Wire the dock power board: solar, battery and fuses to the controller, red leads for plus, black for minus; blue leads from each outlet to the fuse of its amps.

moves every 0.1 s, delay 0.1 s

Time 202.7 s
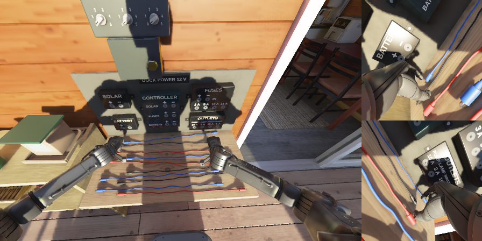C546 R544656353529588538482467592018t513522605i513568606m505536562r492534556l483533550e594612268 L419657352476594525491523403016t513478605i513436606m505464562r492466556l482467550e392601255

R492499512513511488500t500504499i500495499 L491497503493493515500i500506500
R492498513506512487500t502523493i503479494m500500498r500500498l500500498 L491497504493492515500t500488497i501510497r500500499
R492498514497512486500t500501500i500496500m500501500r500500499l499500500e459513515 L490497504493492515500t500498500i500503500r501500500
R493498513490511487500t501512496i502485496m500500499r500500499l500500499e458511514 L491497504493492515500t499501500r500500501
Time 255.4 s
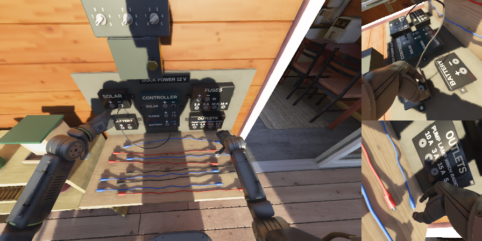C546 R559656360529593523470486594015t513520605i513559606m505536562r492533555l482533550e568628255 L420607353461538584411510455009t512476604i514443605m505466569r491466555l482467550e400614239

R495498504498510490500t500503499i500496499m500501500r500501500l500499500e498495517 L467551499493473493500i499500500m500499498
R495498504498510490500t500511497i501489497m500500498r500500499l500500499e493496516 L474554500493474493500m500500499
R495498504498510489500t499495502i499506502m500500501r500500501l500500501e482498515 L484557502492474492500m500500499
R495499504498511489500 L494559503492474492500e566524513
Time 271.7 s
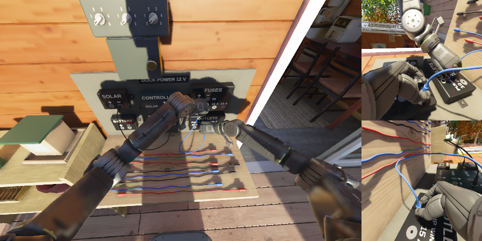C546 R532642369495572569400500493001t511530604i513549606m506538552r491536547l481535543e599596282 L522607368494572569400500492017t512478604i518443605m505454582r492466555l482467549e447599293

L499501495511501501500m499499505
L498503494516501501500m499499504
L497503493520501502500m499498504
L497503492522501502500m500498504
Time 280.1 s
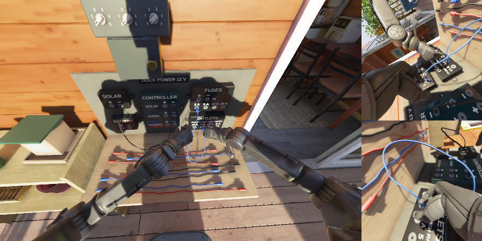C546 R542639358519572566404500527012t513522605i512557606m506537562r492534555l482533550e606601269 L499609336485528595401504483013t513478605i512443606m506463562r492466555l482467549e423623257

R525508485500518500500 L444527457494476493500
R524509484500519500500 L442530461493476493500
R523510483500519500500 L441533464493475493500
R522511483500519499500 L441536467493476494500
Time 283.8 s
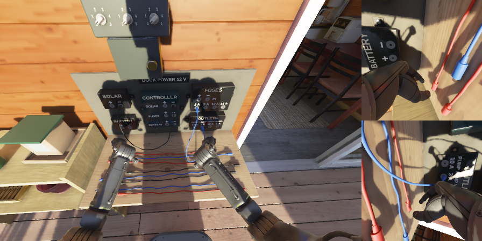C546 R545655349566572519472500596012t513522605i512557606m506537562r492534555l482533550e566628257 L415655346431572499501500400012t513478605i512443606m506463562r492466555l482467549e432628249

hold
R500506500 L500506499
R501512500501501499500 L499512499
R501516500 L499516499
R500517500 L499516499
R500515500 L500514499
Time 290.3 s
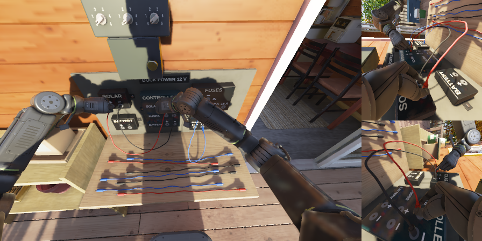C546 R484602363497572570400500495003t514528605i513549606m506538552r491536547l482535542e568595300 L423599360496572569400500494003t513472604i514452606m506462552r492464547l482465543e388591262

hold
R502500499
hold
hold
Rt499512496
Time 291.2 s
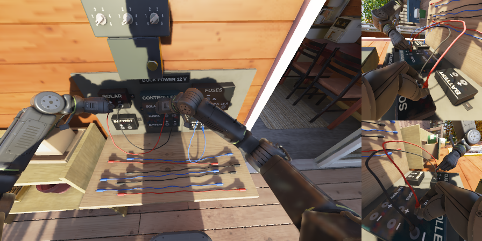C546 R484602363497572570400500495003t513528605i513549606m506538552r491536547l482535542e568595300 L423599360496572569400500494003t513472604i514452606m506462552r492464547l482465543e388591262

hold
R500499501 L501499500
R498498503 L503499502
R497498504 L503499503
hold
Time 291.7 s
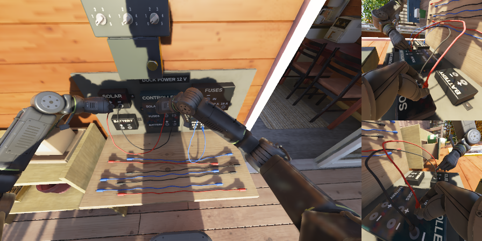C546 R484602363497572570400500495002t512528605i513549606m506538552r491536547l482535542e568595301 L423599360496572569400500494003t513472604i514452606m506462552r492464547l482465543e389591263

R499499502 L502499502
R501499502 L502499502
R501499503 L502499503
R501499504 L501499504
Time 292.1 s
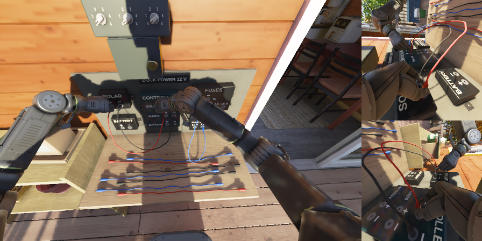C546 R483602365497572570400500495002t512528605i513549606m506538552r491536547l482535542e567594301 L423599361496572569400500494003t513472604i514452606m506462552r492464547l482465543e389591264

R501499504 L501499504
hold
hold
Rt499514495i502485494 Lt500487496i502513495
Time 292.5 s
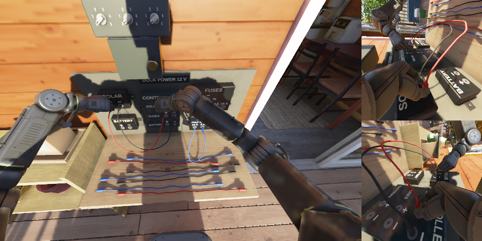C546 R483601366497572570400500495002t513528605i513549606m506538552r491536547l482535542e566594302 L423599363496572569400500494003t514472604i514452606m506462552r492464547l482465543e390591265

R501500501t500516494i503483493 Lt500485495i502515494
Rt500518493i504481492 Lt500483494i502517493
Rt500521492i503480491 Lt501481493i503518492
Rt501522491i504479490 Lt501479492i504520491
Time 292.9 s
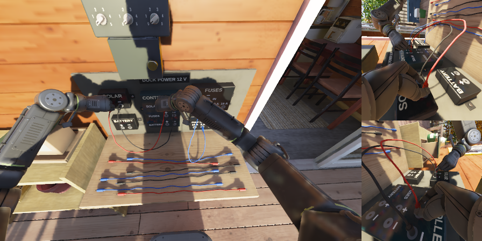C546 R483601366497572570400500495002t513528605i513548606m506538552r491536547l482535542e566594302 L423599363496572569400500494002t514472604i513452606m506462552r492464547l482465543e390591266

Rt501523491i504477490 Lt501478491i504521490
R502500502500499500500t502529487i504472485 L500499501500502500500t502473487i504527486
R503500504500496500500t503531485i506471483 L498499503500506500500t502471486i505528485
R504500507500494500500 L497499506500509500500i505529484
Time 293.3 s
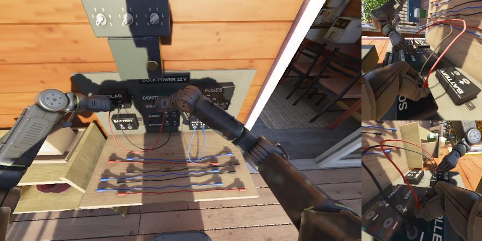C546 R483601366496572570400500495002t512529605i514548606m506538552r491536547l482535542e566594302 L423599363497572569400500495002t514471604i514452606m506462552r492464547l482465543e390591266

R504501509500492500500i505471483 L497500508500512500500
R504501511500491500500 L498501510500513500500e505490517
R503502512500491500500 L498501512500513500500e505488517
R502502512500493500500 L498501511500511500500e504489515
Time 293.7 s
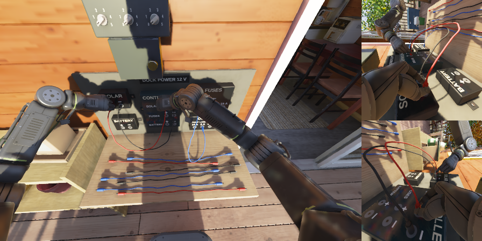C545 R483601368492572569401500488001t513529605i514547606m506538552r491536547l482535542e567593303 L422599365504572569400500505001t515471604i514452606m506462552r492464547l482465543e391590270

R502502511 Le503493511
hold
Lt497474487i505530483
hold
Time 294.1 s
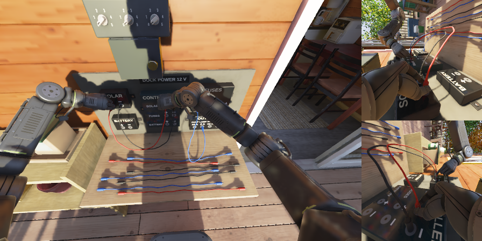C545 R483601370488572568402500482001t514529605i514548606m506538552r491536547l482535542e567591305 L422599367510572568401500515000t518469604i514451606m506462552r492464547l482465543e392587273

hold
hold
Rt500530486i505470483 Lt495475488
hold
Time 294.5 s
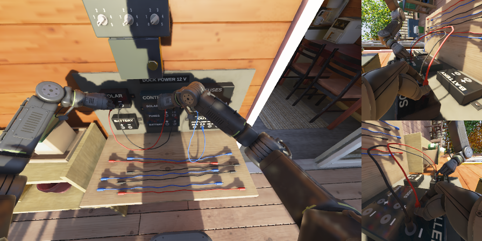C545 R483601370487572568402500482001t514530604i514548606m506538552r491536547l482535542e567591305 L422598367511572568401500515000t518469603i514451606m506462552r492464547l482465543e392587274

hold
hold
R501503503501503500500t499528487i505471484 L501502504t496483493i504524490
R500503500501507500500t499527488i505472485 L501501501t498495498i501507498e496497496
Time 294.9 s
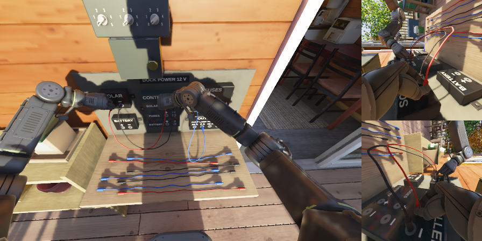C545 R483601370487572568402500482001t514530605i514548606m506538552r491536547l482535542e567591305 L422598367511572568401500515000t518469603i514451606m506462552r492464547l482465543e392587274

R500502497500511500500t498525489i504473487 L502501499t500501500i500499500e493495493
R499501495500512500500i504474487 L502500496t500502500i501499500e491493492
R500500495t500524490i505475488 Lt499502500i500499499
Ri504475488 Lt499502500i500499499
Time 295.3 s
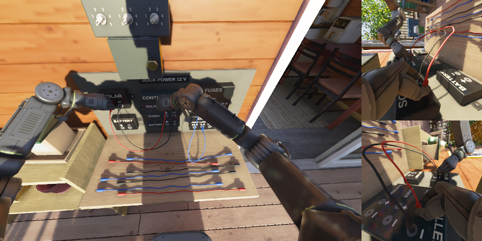C546 R483601368495572569400500493001t511529605i514548606m506538552r491536547l482535542e567593302 L422599365510572568401500515004t519471603i514448606m506462552r492464547l482465543e390585270

Rt502523491 Lt498506500i499494499m500500502r500500501l500500501
Ri505476488 Lt497507501m500500503l500501503
L501499497t496505501i499496500m500502506r500502505l501503504
Rt503521492i504478490 Li500499500m500502506r500501503l500501503
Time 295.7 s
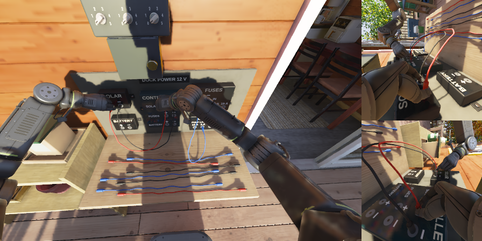C546 R483602367496572570400500494002t510529605i513548606m506538552r491536547l482535542e567593302 L423599364510572568401500515012t516477604i513443605m506462555r492464548l482465544e389585269

Rt504523491i505477489 Lt498501500i500501500m499501506r500502504
Ri504477489 Li503501499m499503501r500500503l500500503
Lt499500500m499500504
Li502500500m500499505r500499501
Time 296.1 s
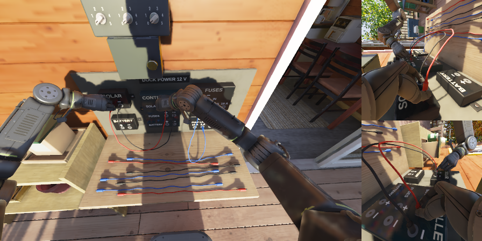C546 R483602367496572570400500495002t510529605i514548606m506538552r491536547l482535542e567593301 L423599363510572568401500515011t514478604i514443605m505465560r492466553l482467548e389585268

Li502500500m500499505
Lm500498505
Li502500500m500498505
Lm500498505
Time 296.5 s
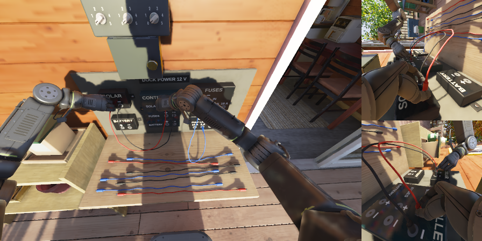C546 R483601367496572570400500495002t510529605i514548606m506538552r491536547l482535542e567593301 L422599363510572568401500515012t513478604i517443605m505463567r492465554l482467549e389585268

Rt505523491i503478490 Lm500498505
Lm499497505
Lm499497505
Lm500497505
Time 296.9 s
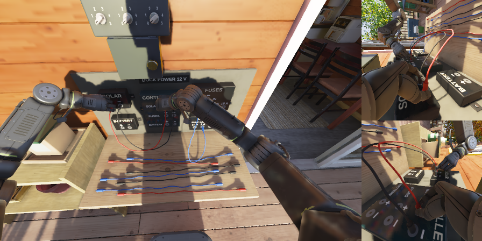C546 R483601367496572570400500495002t510529605i514548606m506538552r491536547l482535542e567593301 L422599363510572568401500515014t513478604i518443605m504460573r492465554l482467549e389585268

Lm500496505
Rt506523490 Lm500496505
Lm500496505
Lm500496504
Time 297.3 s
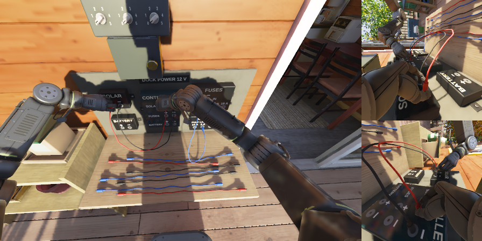C546 R483602367496572570400500495002t510529605i514548606m506538552r491536547l482535542e567593301 L422599363510572568401500515016t513478604i518443605m504456580r492465554l482467549e389585268

Lm500497504
hold
Lm500499503
L502498498
Lm500500503
Rt507523491 Lm500499503
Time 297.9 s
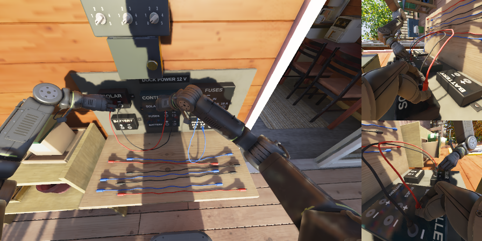C546 R483602367496572570400500495001t510529604i514548606m506538552r491536547l482535542e567593301 L422599363511572568401500515018t513478604i518443605m504452586r492465554l482467549e389585268

hold
Lm500499503
hold
Lm500499502
L501499498503499500500m500498504
L501500496508497500500
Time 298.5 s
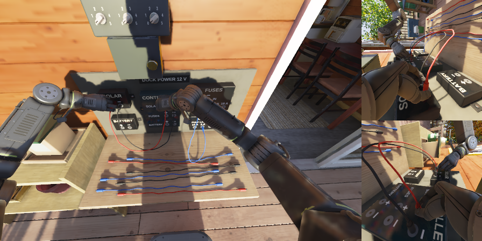C546 R483601367496572570400500495002t511529605i514548606m506538552r491536547l482535542e567593301 L423599363510572568401500515019t513478604i518443605m504451591r492465554l482467549e389585268

L502502494514495500500m500498504
L502504492519494499500m499498504
L503505491522493499500m499498504
L503504491524492499500m500497504
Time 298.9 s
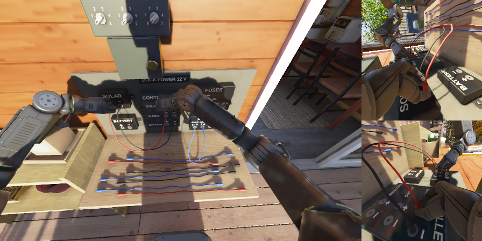C546 R483601367496572570400500495002t511529605i514548606m506538552r491536547l482535542e567593301 L423599362507560580400499509020t513478604i518443605m503447598r492465554l482467549e386588260

L503504490524492499500m500497504
L503504490524492499500m500497504
L503504491523493499500m500497503
L503504492522493499500m500496503
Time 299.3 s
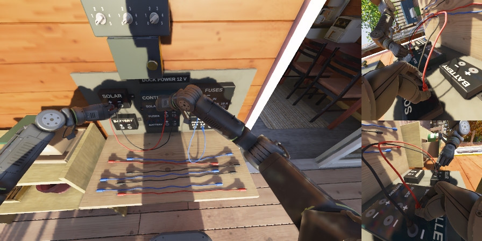C546 R483601367496572570400500494002t511529605i514548606m506538552r491536547l482535542e567593302 L423600361501541591400499501022t513478604i518443605m503444602r492465554l482467549e385592252

L502503494517494500500
Rt508523491 L502502495511496500500
Lm500499501
hold
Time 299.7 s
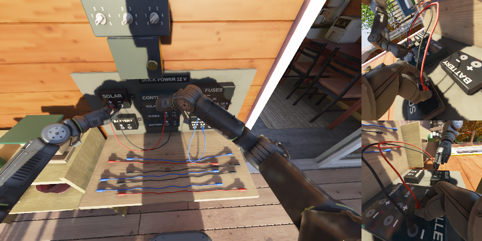C546 R483601367496572570400500495002t511529605i514548606m506538552r491536547l482535542e567593302 L423601359495525597400500495024t513478604i518443605m503440605r492465554l482467549e386598245

hold
hold
Lt500495500i500506500m500506500
Lt501487500i500507500m500508501
Li500507500m500509500
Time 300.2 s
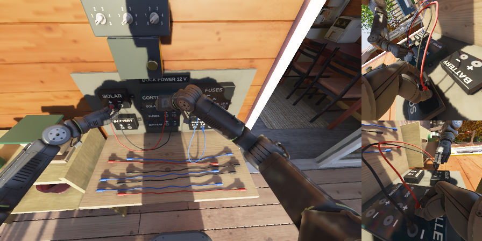C546 R483601367496572570400500495002t511529605i514548606m506538552r491536547l482535542e567593302 L423601359495524597400500495019t513476604i518446605m503443606r492465554l482467549e387598244

Li500507500m500510499
Li500507499m500509498
Lt500496499
Lt499495498m500509496
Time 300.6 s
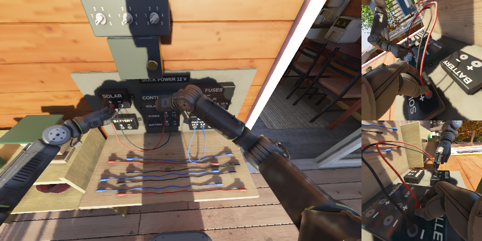C546 R483601367496572570400500495002t511529605i514548606m506538552r491536547l482535542e567593302 L423601359495524597400500495001t514467605i518454605m503452606r492465554l482467549e387598244

Lt499493497i499504499m501511494
Lt499492496i499504499m501513493
Lt499490495i499504498m501513492
Lt499488495m501513492
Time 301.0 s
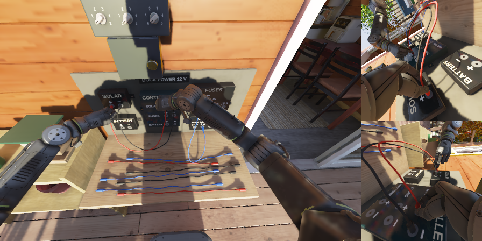C546 R483601367496572570400500494002t511529605i514548606m506538552r491536547l482535542e567593302 L423601359495524597400500495000t513468604i517457604m503454605r492465554l482467549e387598244

Lt499486495i500501499
hold
L500499499t497497500i501497502m501503499
Lt497496500i501496502m502506498
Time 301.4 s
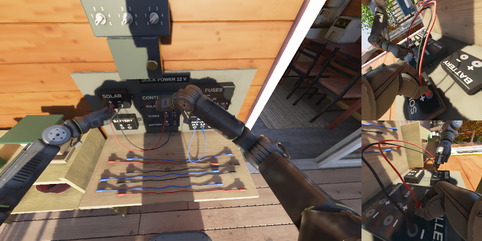C546 R483601367496572570400500494002t511529605i514548606m506538552r491536547l482535542e567593302 L423601359495524597400500495000t514467604i517458603m503453605r492465554l482467549e387598245

Rt508521492i504480491 Lt497494499i502495502m502509497
Rt503510497i501491497 L500497500t497492498i501497501m501511495
R501500499t500499500i501500500 L500495500t497490497i500501500m500513494
Ri501501500 L499495503t497487495i499503499m499513492
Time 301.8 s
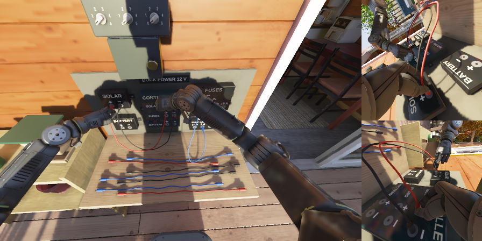C546 R483601367496572570400500494003t511528605i513549606m506538552r491536547l482535542e567593302 L423601359495524597400500495003t513468605i519453606m505453606r492465554l482467549e387598245

R500500500500501501500t500499500i500501500 L499496505
R500500501t501498500i500502500 L499497506
Rt501496500i500503500 L500498506
R501501501500500500500t501493499i499507499m500499504r500499504l501498502 Lt498498499m501505498
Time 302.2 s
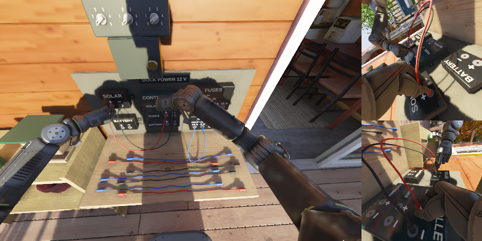C546 R483602368496572570400500495006t511526605i514551606m506538552r491536547l482535542e566593303 L423600360496524597400500495000t512466604i518456605m503452605r492465554l482467549e387598247

Rt501496499r500499503l500498504 Lt498498498m501509496
Rt501498500i499503499m499500505r500498506l501498504 Lm501512494
Rm499500504r500500503l500499505
Rr500500503 Lt498495498m501512494
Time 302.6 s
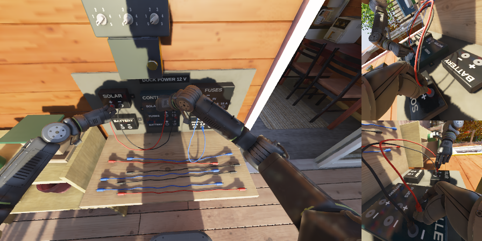C545 R483602368496572570400500495013t512521604i513557605m505537557r491534552l482533546e566593303 L423599361496524597400500495000t512467604i518456605m503453605r492465554l482467549e387598247

R500499500t500501500m500500502r500500502 Lt498493498
Rm500500502
R499499501r500500501l501500501
Rm500500502r500500501
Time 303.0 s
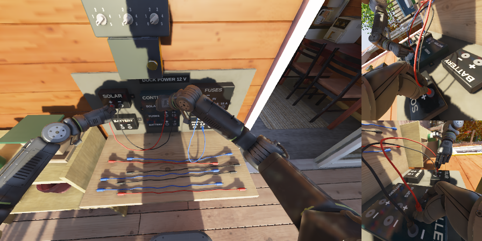C545 R483602368496572570400500495013t512522605i513557605m505537560r491534554l482532549e566593303 L423599361496524597400500495000t512467604i518456605m503453605r492465554l482467549e387598247

Rm500500502
hold
Rr500499501
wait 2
L499502504t499496500m501505499
L498503506t499494500m501507498
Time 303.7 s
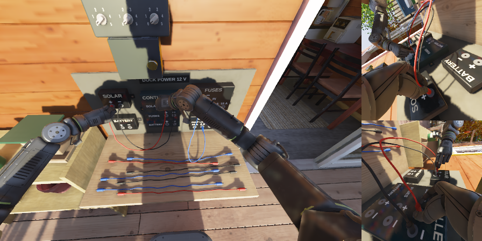C545 R483602368496572570400500495012t512522605i513557605m505537562r491534556l482532550e566593303 L423599361496524597400500495000t512467604i518456605m503453605r492465554l482467549e387598247

L498503508t499493499m501510496
L498502511t499492498m501513494
L498501512t499492497
L498501512t498491496m501514493
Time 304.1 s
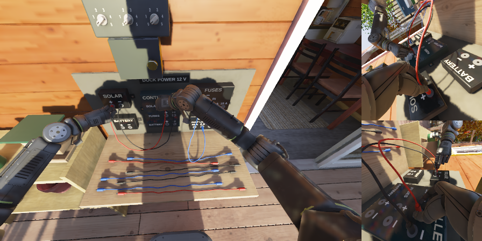C545 R483601369496571570400500495012t512522605i513557605m505537562r491534556l482532550e566593304 L423600362496524597400500496000t514465605i518456605m503452606r492465554l482467549e387599248

hold
L500500507t494500499i499501499m502505497
L501499500t492501499i499502498m503506497
L502500497t490502499i499503498m503508495
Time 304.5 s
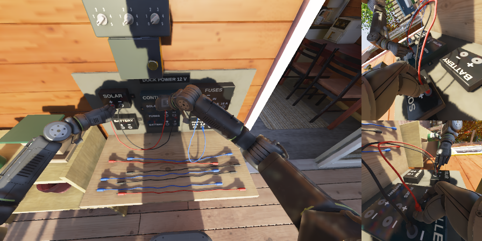C545 R483602369496572570400500495012t512522605i513557605m505537562r491534556l482532550e566593303 L423600363495524597400500495000t516465604i518455605m502453605r492465554l482467549e388599249

L502500496t489501499i499504498m502512493
Lt489499499i500503499m502514492
Lt490494499i500501501
hold
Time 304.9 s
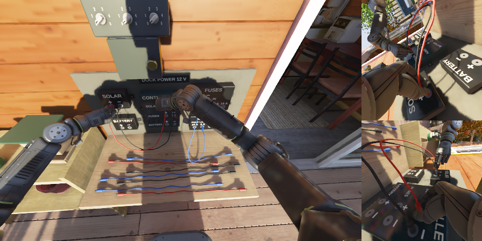C546 R483602368496572570400500495012t512522605i513557605m505537562r491534556l482532550e566593302 L423601361495524597400500495001t510471605i517459603m502456604r492465554l482467549e387599246

hold
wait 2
L501496502t497491495i501498500m503501500
L502495503t498487492m503502499e500497505
L502496506t498485491e501498508
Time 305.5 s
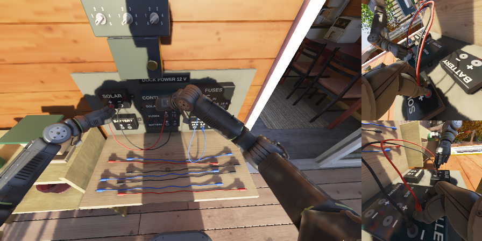C546 R483602368496572570400500495012t512522605i513557605m505537562r491534556l482532550e566593302 L423601361495524597400500495001t510469605i517458604m502454605r492465554l482467549e387599246

L502497509t499481489m502506497
L501497511t499479490m501508497
L501497513m501511497
L501498513
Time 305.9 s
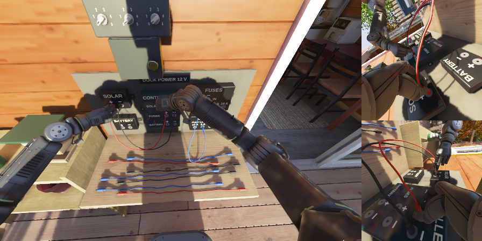C545 R483602368496571570400500495012t512522605i513557605m505537562r491534556l482532550e566593303 L424600363496524597400500496000t513468603i518457604m505453604r492465554l482467549e388599249

hold
Lm498509497
L501500509i499500500m498511496
L501500505
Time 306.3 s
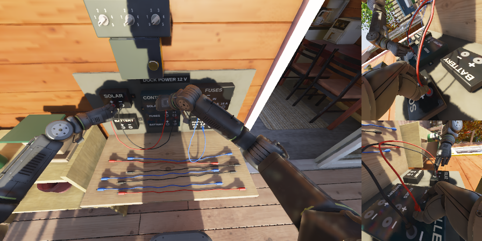C545 R483601369496571570400500495012t512522605i513557605m505537562r491534556l482532550e566593304 L424600364496524597400500495000t515467603i518456604m507453605r492465554l482467549e388599251

L502500501i498501501
L502500500
Li500501500m497511496
Li501499499
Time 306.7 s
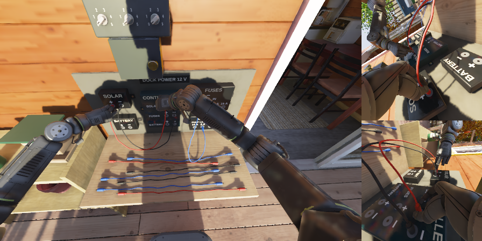C545 R483602369496572570400500495012t512522605i513557605m505537562r491534556l482532550e566593303 L424600362495524597400500495000t514468603i516457605m508454605r492465554l482467549e388598249

hold
hold
hold
hold
Le492486503
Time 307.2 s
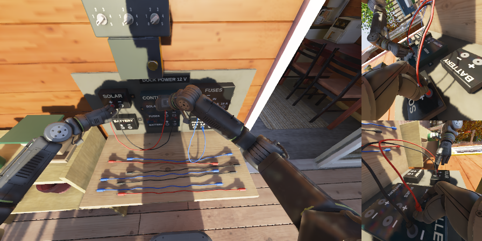C546 R483602368496572570400500495012t512522605i513557605m505537562r491534556l482532550e566593303 L424600362495524597400500495000t514468603i517457604m507454605r492465554l482467549e387598248

Le484473504
Le479463505
Le480461506
Lt497491497i499497501m497514488r500500501l500500501e484464506
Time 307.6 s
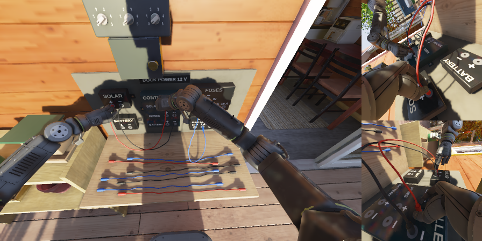C546 R483602368497572570400500495012t512522605i513557605m505537562r491534556l482532550e567593303 L424600362495524597400500495000t514468603i517457604m507454605r492465554l482467549e384592248

R502498498 L500499501t499512502i496488502m498511462
R502495495 L500498499t499514502i497487502m500504453
R502489486 L499497496t498512501i497491501m502501462r500501501
R502483476 L499496493t497508500i498496500m501497490
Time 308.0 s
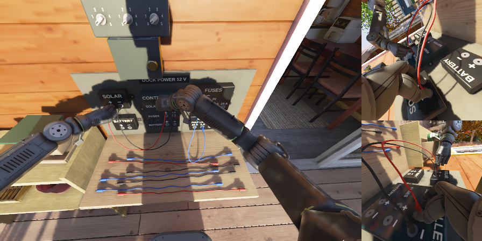C546 R483601367496572570400500495012t512522605i513557605m505537562r491534556l482532550e566593302 L423600362495524597400500495012t514479605i514445606m506463563r492465555l482467550e379584248

R505478465 L500492486t499500500m499502501
R509476456 L501487480t500496500
R516480452 L500486471500499500500m500502502
R524486452e530500491 L498488464500497499500m500501501
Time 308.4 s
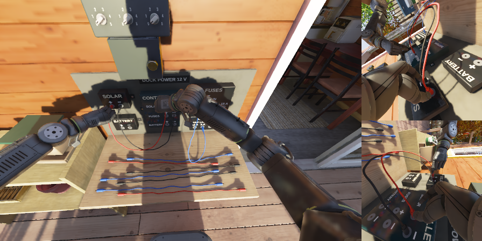C546 R485595355496571570400500495012t512522605i513557605m505537562r491534556l482532550e571594301 L423598357495524597400500495014t512479605i513443606m505463561r492466555l482467550e377579244

R532495456e540495489 L495495458498493498500
R538503461e546496484 L491502456497489497500
R543511465 L489507455495485496500
R546516468 L491511455494484495500e495413495
